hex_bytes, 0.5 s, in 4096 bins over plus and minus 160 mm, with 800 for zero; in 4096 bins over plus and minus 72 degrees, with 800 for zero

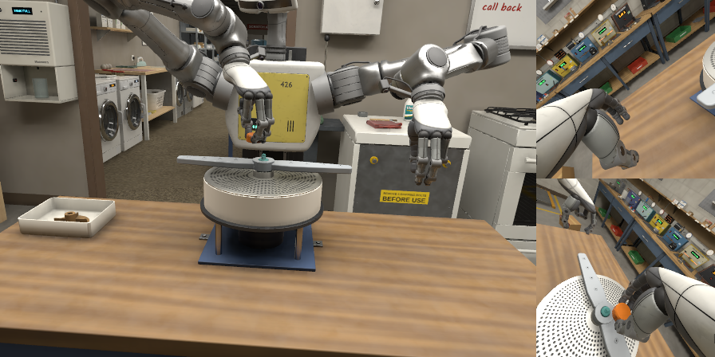R -23 173 829, -1 100 1, 52 1 -86, 25, tips 15 28 134, 26 70 135, 6 68 135, -11 46 60. L 317 230 784, 0 100 0, 6 0 100, 58, tips 13 -14 134, 25 -88 136, 7 -88 136, -11 -43 71. Base. Camera 1245, 1 31 95, 100 -4 0

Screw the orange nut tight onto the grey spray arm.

8D08508DF8048007B9E7C8008008008008008008057FE80D800800800800800800800800800727800800800800800800800800800800800800800800800
